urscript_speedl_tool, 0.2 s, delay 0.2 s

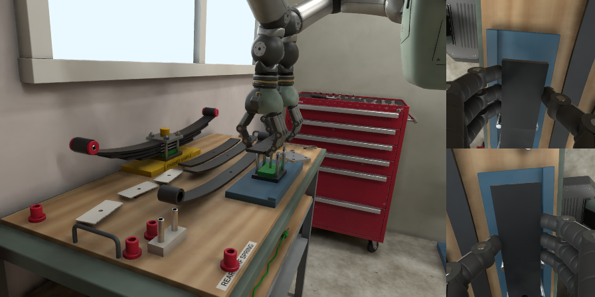R 186 205 970, 4 100 2, 91 -3 -41, 39, tips 0 -29 145, 23 28 146, 0 28 146, -23 27 147. L 104 203 789, 0 100 -4, -91 2 41, 39, tips 0 30 144, 23 -26 146, 0 -26 146, -23 -26 146. Base. Camera 343, 1 26 97, 100 -5 0

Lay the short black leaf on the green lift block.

speedl(in_tool([-0.011, 0.000, 0.027, 0.00, 0.00, 0.00]), a=5) # right
rq_move(206) # right
set_thumb([0.000, 0.000, 0.000]) # right
set_index([0.000, 0.000, 0.000]) # right
set_middle([0.000, 0.000, 0.000]) # right
set_ring([0.000, 0.000, 0.000]) # right
speedl(in_tool([0.006, -0.006, 0.030, 0.01, -0.03, -0.03]), a=5) # left
rq_move(206) # left
set_thumb([0.000, 0.000, 0.000]) # left
set_index([0.000, 0.000, 0.000]) # left
set_middle([0.000, 0.000, 0.000]) # left
set_ring([0.000, 0.000, 0.000]) # left
set_base([0.000, 0.000, 0.00])
